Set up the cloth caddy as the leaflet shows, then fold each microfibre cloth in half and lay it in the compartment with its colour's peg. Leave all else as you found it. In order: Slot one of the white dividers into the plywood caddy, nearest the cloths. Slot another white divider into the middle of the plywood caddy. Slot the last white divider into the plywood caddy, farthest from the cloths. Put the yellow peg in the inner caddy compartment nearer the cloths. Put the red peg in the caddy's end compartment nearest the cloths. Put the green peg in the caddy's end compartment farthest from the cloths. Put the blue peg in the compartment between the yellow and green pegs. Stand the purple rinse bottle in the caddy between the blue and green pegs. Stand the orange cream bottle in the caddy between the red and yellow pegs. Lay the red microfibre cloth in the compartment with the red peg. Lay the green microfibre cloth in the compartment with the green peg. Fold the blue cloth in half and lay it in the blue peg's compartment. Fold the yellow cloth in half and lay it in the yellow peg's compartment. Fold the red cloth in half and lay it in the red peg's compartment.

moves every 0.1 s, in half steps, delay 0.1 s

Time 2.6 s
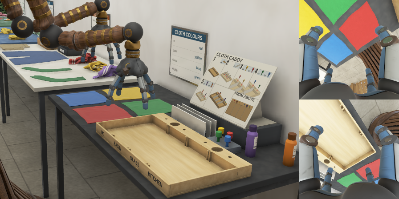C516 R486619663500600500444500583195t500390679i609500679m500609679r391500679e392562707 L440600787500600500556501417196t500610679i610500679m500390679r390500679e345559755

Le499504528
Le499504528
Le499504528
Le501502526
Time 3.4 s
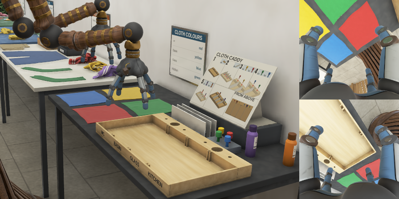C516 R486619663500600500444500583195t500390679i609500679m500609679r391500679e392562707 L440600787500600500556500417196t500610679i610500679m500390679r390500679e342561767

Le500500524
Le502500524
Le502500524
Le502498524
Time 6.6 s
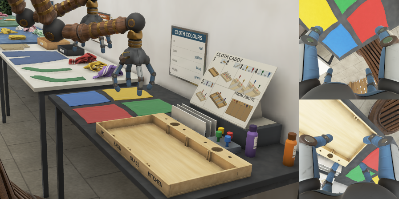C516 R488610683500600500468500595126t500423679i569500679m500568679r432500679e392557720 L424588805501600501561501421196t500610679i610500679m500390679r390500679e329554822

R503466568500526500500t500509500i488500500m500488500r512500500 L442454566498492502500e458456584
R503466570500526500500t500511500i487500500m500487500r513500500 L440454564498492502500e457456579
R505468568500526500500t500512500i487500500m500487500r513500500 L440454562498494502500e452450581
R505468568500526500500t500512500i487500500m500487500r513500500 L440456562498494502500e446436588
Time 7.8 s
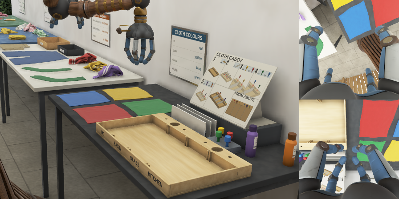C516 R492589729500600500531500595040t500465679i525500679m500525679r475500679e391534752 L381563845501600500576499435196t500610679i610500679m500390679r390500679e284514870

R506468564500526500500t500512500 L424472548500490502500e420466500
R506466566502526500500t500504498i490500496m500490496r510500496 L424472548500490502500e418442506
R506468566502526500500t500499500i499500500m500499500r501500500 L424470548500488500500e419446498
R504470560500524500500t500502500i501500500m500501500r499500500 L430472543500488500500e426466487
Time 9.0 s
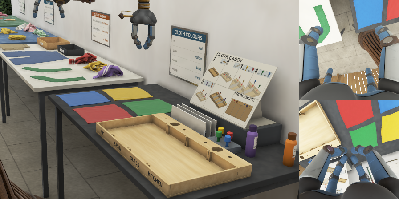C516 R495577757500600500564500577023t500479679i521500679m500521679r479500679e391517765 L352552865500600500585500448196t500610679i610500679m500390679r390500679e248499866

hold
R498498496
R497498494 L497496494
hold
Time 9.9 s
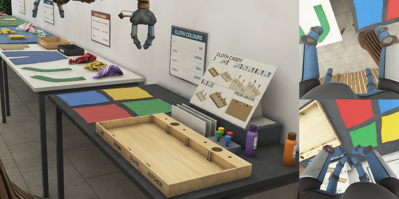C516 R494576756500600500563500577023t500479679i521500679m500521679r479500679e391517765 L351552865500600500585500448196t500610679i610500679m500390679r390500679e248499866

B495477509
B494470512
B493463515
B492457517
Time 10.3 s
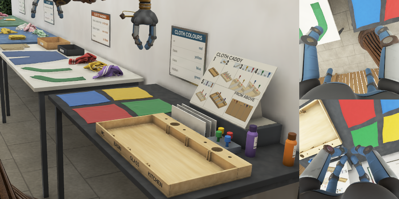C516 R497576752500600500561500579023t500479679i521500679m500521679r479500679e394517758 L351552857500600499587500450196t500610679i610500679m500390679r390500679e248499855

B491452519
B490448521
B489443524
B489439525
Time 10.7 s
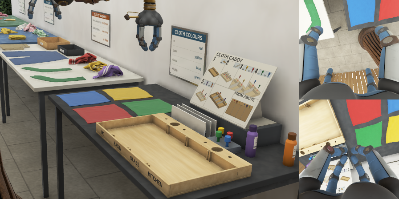C516 R503576743500600500556500583023t500479679i521500679m500521679r479500679e399517743 L351552839500600500590500456196t500610679i610500679m500390679r390500679e248499831

B489436526
B488434527
B487432527
B487431527
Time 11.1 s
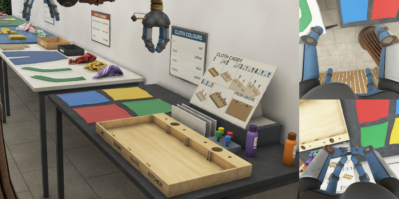C516 R511576732500600500549500587023t500479679i521500679m500521679r479500679e408517723 L352552815500600500593500463196t500610679i610500679m500390679r390500679e251499799

B488432528
B488433528
B488434527
B488436525
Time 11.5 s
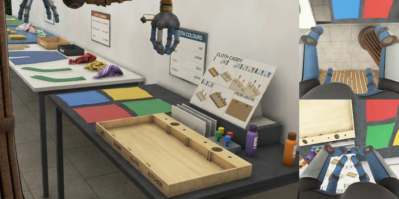C516 R522576721500600500542500591023t500479679i521500679m500521679r479500679e420517703 L356551790500600500596500471196t500610679i610500679m500390679r390500679e256499765

B489440524
B489444523
B490448521
B491453519
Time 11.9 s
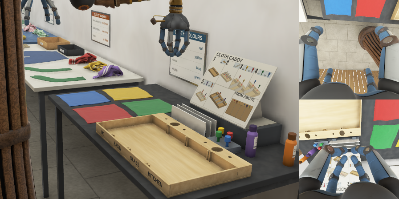C516 R532577711500600500535500594023t500479679i521500679m500521679r479500679e431517686 L361551767500600500598500479196t500610679i610500679m500390679r390500679e264499735

B492459517
B493465514
B495472511
B496479509
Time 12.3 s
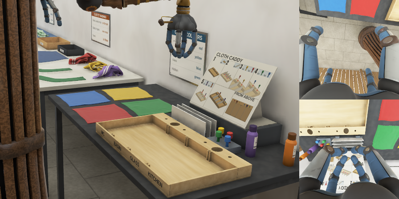C516 R539576705500600500530500595023t500479679i521500679m500521679r479500679e440517674 L366551752500600500599500484196t500610679i610500679m500390679r390500679e270499714

B497486506
B498492503
hold
hold
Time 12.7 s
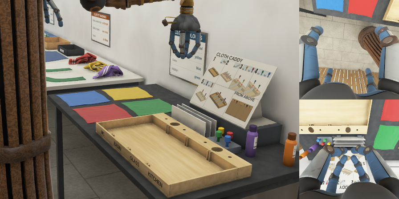C516 R542577703500600500528500596023t500479679i521500679m500521679r479500679e444517670 L368552747500600500599500486196t500610679i610500679m500390679r390500679e273499707

hold
hold
hold
hold
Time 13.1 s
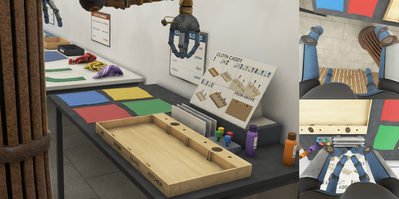C516 R542576704500600500528500596023t500479679i521500679m500521679r479500679e444517671 L367552747500600500599500486196t500610679i610500679m500390679r390500679e273499707

hold
hold
hold
hold
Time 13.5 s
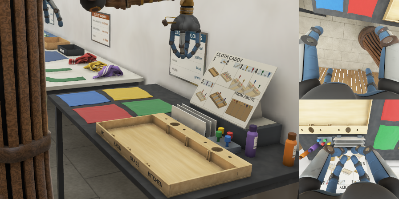C516 R542577703500600500528500596023t500479679i521500679m500521679r479500679e444517670 L368551747500600500599500486196t500610679i610500679m500390679r390500679e273499707

R500506496e504506502 L502504496e504508504
R502516496e504516502 L502516496e504518504
R502528496e504528502 L502526496e502528504
R502536496e502536502 L502534496e502538504
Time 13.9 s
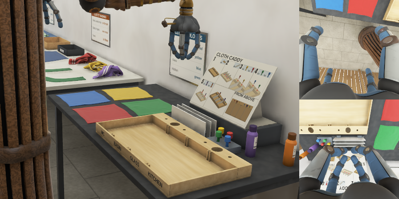C516 R542578703500600500528500596023t500479679i521500679m500521679r479500679e444519670 L368554747500600500599500486196t500610679i610500679m500390679r390500679e273501707

R502546496e502542500 L502544496e502546502
R500550498e504544498 L500550498e504548500
R500544498e504542500 L500544498e502542502
R500542496e502540500 L502540496e502542504
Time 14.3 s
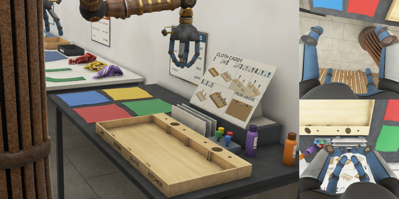C516 R542587703500600500528500596023t500479679i521500679m500521679r479500679e444528670 L368562747500600500599500486196t500610679i610500679m500390679r390500679e273510707

R500538496e502538502 L501536494e502540504
R502536496e502538502 L502536496e502540504
R502538496e504540502 L500538498e502542504
R500540496e504542502 L500540496e502542504
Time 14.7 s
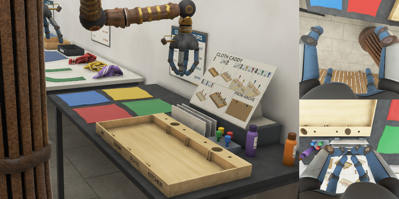C516 R542598703500600500528500596023t500479679i521500679m500521679r479500679e444537670 L368573747500600500599500486196t500610679i610500679m500390679r390500679e273519707

R500540498e502542502 L500540496e502542504
R500542498e502542502 L502542496e504544504
R502542496e504540502 L502540498e504544504
R502542496e504540500 L502538498e504542504
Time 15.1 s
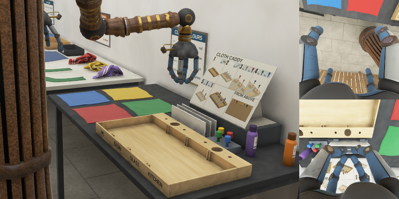C516 R542607703500600500528500596023t500479679i521500679m500521679r479500679e444547670 L368583747500600500599500486196t500610679i610500679m500390679r390500679e273529707

R500538498e502538502 L500536496e502538504
R500540498e502540502 L500540496e502542502
R500538496e502540502 L500538496e502542504
R502536496e502540502 L502536496e502540504
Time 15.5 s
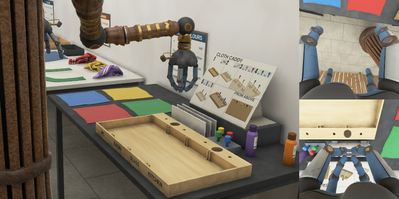C516 R542617703500600500528500596023t500479679i521500679m500521679r479500679e444556670 L368592747500600500599500486196t500610679i610500679m500390679r390500679e273538707

R502530498e502536504 L502530496e503536506
R502520498e502526504 L502520498e503526506
R500508496 L500508498e502514504
R500502496 L500500496
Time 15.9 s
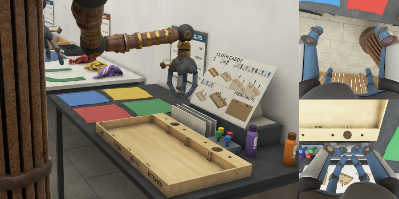C516 R542624703500600500528500596023t500479679i521500679m500521679r479500679e444564670 L368599747500600500599500486196t500610679i610500679m500390679r390500679e273546707

hold
hold
hold
R502502498502500498500t500498500i501500500m500501500r499500500
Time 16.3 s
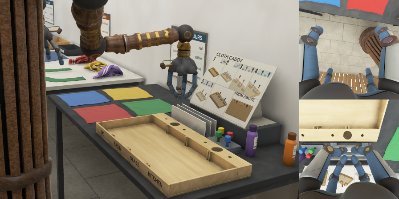C516 R542624703500600500528500596023t500479679i521500679m500521679r479500679e444564670 L368599747500600500599500486196t500610679i610500679m500390679r390500679e273546707

R504506500504500496500
R506514501505500491500
R510520501507500487500i501500500m500501500r499500500
R512524503510500483500
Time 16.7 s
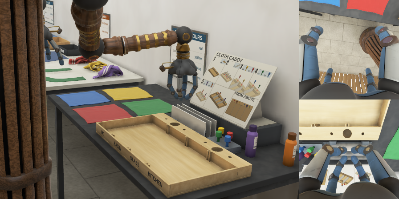C516 R543626704504600502528497596025t500477679i522500679m500522679r478500679e442566669 L368599747500600500599500486196t500610679i610500679m500390679r390500679e273546707

R515526505512500481500
R515528505510500479500
R515528505510500479500
R513530507512500481500e475532468
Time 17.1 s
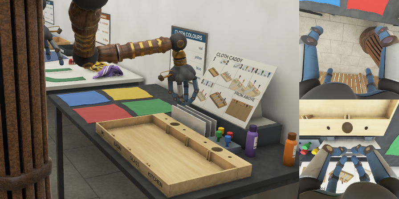C516 R547632706520598510526485595026t500477679i523500679m500523679r477500679e437573663 L368599747500600500599500486196t500610679i610500679m500390679r390500679e273546707

R513530505512500481500e475530468
R512526503510500481500
R512520503509500485500
R508514501507500489500
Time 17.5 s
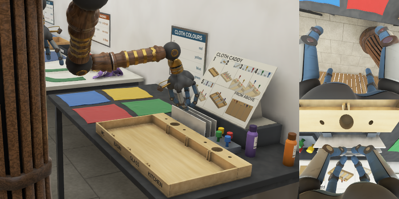C516 R550638707532593517524475594026t500477679i523500679m500523679r477500679e432580656 L368599747500600500599500486196t500610679i610500679m500390679r390500679e273546707

R504508500505500493500
R502504498
hold
hold
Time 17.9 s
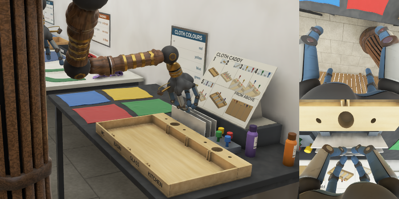C516 R551640708537591520522470593026t500477679i523500679m500523679r477500679e430583653 L368599747500600500599500486196t500610679i610500679m500390679r390500679e273546707

hold
R500500498
R500502498
R500506498
R500510496
R500510496
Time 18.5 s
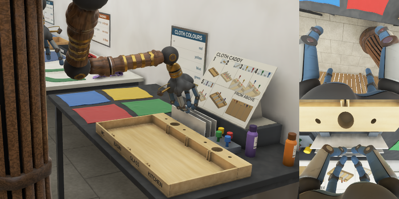C516 R551641708537591520522470593026t500477679i523500679m500523679r477500679e430584652 L368599747500600500599500486196t500610679i610500679m500390679r390500679e273546707

R500510498
R500510498
R500510496
R502510496
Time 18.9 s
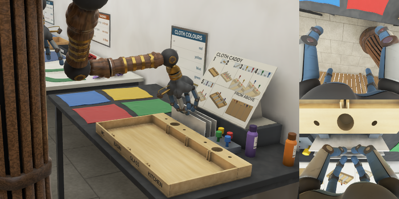C516 R551644708537591520522470593026t500477679i523500679m500523679r477500679e431585651 L368599747500600500599500486196t500610679i610500679m500390679r390500679e273546707

R502510498
R500510498
R500510496
R500510496
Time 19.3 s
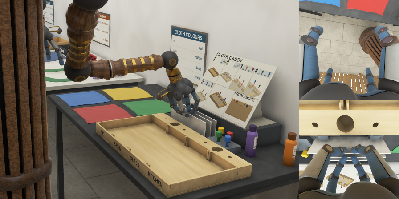C516 R551646708537591520522470593026t500477679i523500679m500523679r477500679e431586651 L368599747500600500599500486196t500610679i610500679m500390679r390500679e273546707

R500510498
R502510498
R502510498e500498502
R500510498e500498502
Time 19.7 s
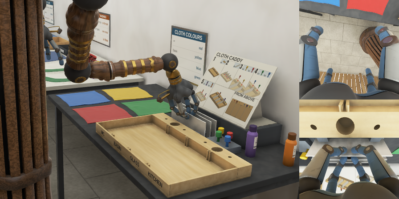C516 R551649708537591520522470593026t500477679i523500679m500523679r477500679e431587650 L368599747500600500599500486196t500610679i610500679m500390679r390500679e273546707

R500508498
hold
R500502496
hold
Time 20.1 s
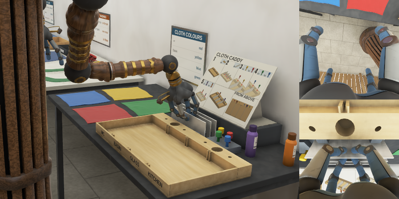C516 R551650708537591520522470593026t500477679i523500679m500523679r477500679e431587650 L368599747500600500599500486196t500610679i610500679m500390679r390500679e273546707

hold
Rt500501500i498500500m500498500r502500500
Rt500505500i495500500m500495500r505500500
hold
Rt500505500i495500500m500495500r505500500
Rt500505500i495500500m500495500r505500500
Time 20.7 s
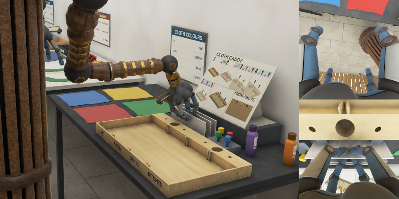C516 R551651708537591520522470593019t500481679i519500679m500519679r481500679e431587649 L368599747500600500599500486196t500610679i610500679m500390679r390500679e273546707

Rt500505500i499500500m500494500r506500500
R502500498t500502499i496500498m500496498r504500498
Rt500508495i485500491m501485491r515499491
Rt500515490i475501484m501476483r524499483
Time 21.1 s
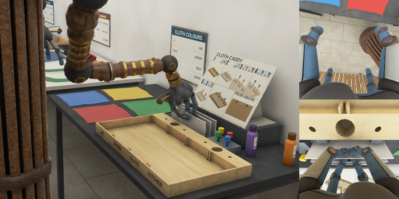C516 R551651708537591520522470593012t500484679i517500679m499516680r484501680e431587649 L368599747500600500599500486196t500610679i610500679m500390679r390500679e273546707

Rt500518488i472502481m501472481r527499481
Ri476505484m502474482r526498482
Ri478507485r525497483
Rm503475483r525496483
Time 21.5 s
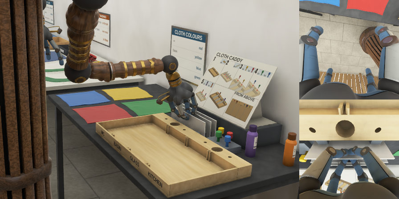C516 R551651708536591520523471593008t500486677i512496676m498513678r487502677e431587650 L368599747500600500599500486196t500610679i610500679m500390679r390500679e273546707

Ri478508486
hold
R504496500502500496500
Ri479510486m504475483r525495483
hold
Ri479511486r525494483
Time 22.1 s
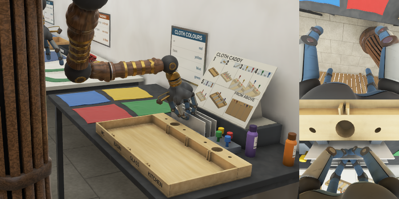C516 R551651708536591520523471593008t500486677i512496676m498513678r487502677e431587650 L368599747500600500599500486196t500610679i610500679m500390679r390500679e273546707

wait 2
R504494500502500498500i479512486r525493482
R504490500500500500500
R506488497i479513486m505475482r525492482
R506486497500500500500
R504484498500500500500t499516489i479514486r525491483
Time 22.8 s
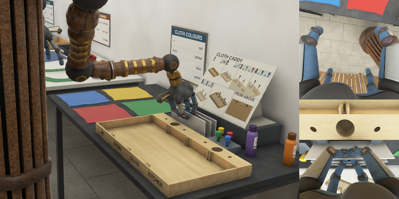C516 R551650708534592519523472593007t500486677i512496676m498513677r487502677e432586651 L368599747500600500599500486196t500610679i610500679m500390679r390500679e273546707

R504484500500500500500
R506486499t499516489i479515486m505475483r524491483
R504486498
R504484498t499516490i479516486r524490483
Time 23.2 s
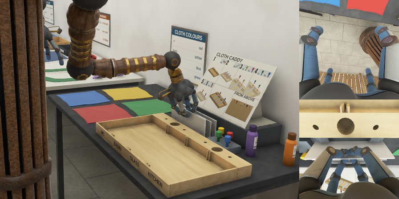C516 R551648708532593518523474594007t500486677i512496676m499513677r487501677e433584653 L368599747500600500599500486196t500610679i610500679m500390679r390500679e273546707

R504484500
R504484500t499516490i480517486
R504484500
R504484498e497492506
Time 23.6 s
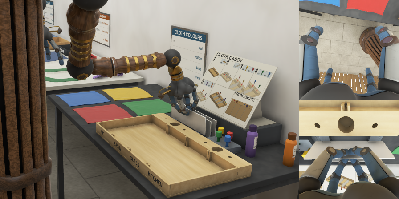C516 R551645708532593518523474594006t500487677i512496677m499512677r487501677e433584653 L368599747500600500599500486196t500610679i610500679m500390679r390500679e273546707

R504484498t499516489i479518485m504476483r523488483
R502484498
R500486496
R500486496
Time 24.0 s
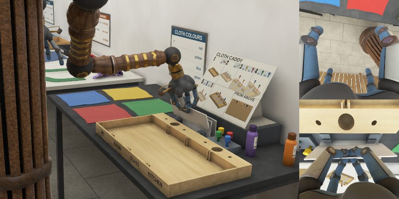C516 R552642708533593518523473593005t500487677i512498676m500512676r488501676e433582654 L368599747500600500599500486196t500610679i610500679m500390679r390500679e273546707

R500488498t499516490i480516486m504478485r522488485
R500488498
R500486498
R502486496
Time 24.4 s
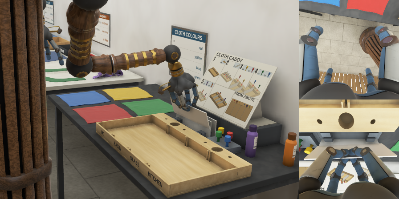C516 R551640708533592518523473593005t500487677i512498676m500512676r488501676e432582655 L368599747500600500599500486196t500610679i610500679m500390679r390500679e273546707

R502486496t499517489r522487485
R500488498
R500488498
R500488496
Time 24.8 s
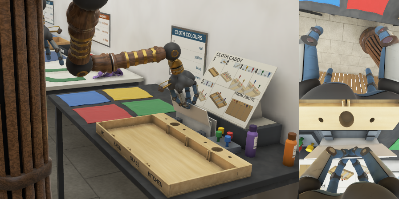C516 R551638708534592519523473593005t500487677i512498676m500512676r488501676e432581655 L368599747500600500599500486196t500610679i610500679m500390679r390500679e273546707

R500490496
R500492498t499517489r522486485
hold
hold
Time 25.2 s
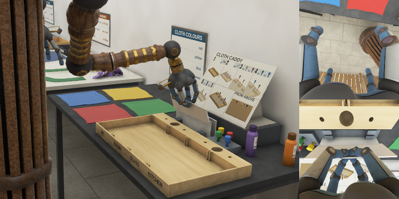C516 R551636708533592518523473593005t500487677i512498676m500512676r488501676e432581656 L368599747500600500599500486196t500610679i610500679m500390679r390500679e273546707

hold
R502494496498500502500
R500490496497500506500
R498484498493500513500
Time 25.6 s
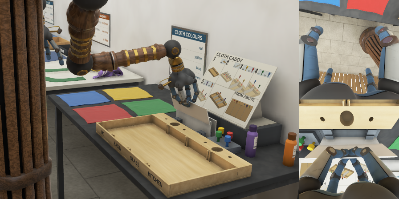C516 R551635708533593518523474594005t500487677i512498676m500512676r488500676e432580656 L368599747500600500599500486196t500610679i610500679m500390679r390500679e273546707

R498480498492500517500
R498474496488500521500e537454545
R497470494486500523500e545450546
R495468492486500525500t499518488e546452542
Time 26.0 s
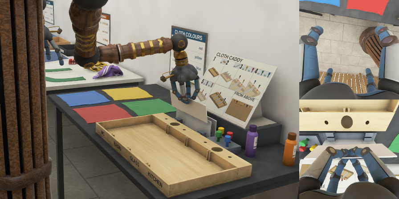C516 R550630708519598510526485595005t500487677i512498676m500512676r488500676e438573663 L368599747500600500599500486196t500610679i610500679m500390679r390500679e273546707

R491472491488500525500e545458534
R485476489490504521500e533466525
R483482486491512515500e518474518
R480490484495520509500e501484510
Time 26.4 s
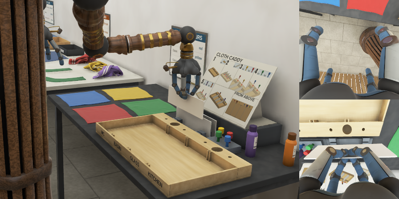C516 R547625706503600501530498595005t500487677i512498676m500512676r488500676e447564671 L368599747500600500599500486196t500610679i610500679m500390679r390500679e273546707

R480494484498524504500e486490503
R476498482500526500500e476496500
R470500481500528500500
R470502479500528500500
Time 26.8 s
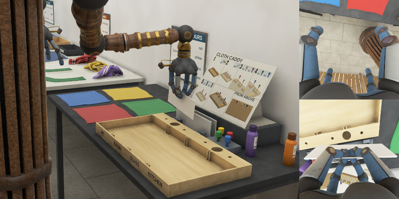C516 R542624703500600500545500589005t500487677i512498676m500512676r488500676e443562672 L368599747500600500599500486196t500610679i610500679m500390679r390500679e273546707

R470502479500528500500
R470502477500528502500
R470500477500528502500
R470502477498528500500
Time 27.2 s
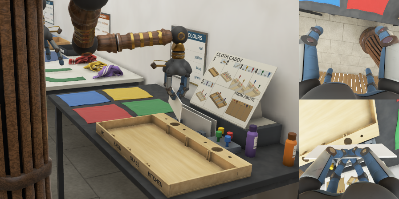C516 R534625698500600501566500575005t500487677i512498676m500512676r488500676e435563670 L368599747500600500599500486196t500610679i610500679m500390679r390500679e273546707

R470500479498528500500e467492495
R468500479500528500500e468488497
R468500479500526500500e467490495
R470502477498526502500t499518487m504479486r521486485e469492495
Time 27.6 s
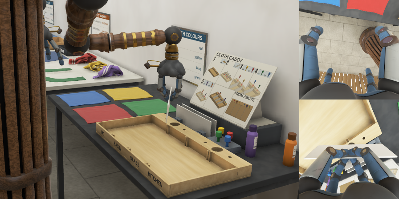C516 R527626694500600500581500559005t500487677i512498676m500512676r488500676e427561669 L368599747500600500599500486196t500610679i610500679m500390679r390500679e273546707

R470502479500528502500
R470502479500528500500
R470500477498528500500
R468500479500528500500
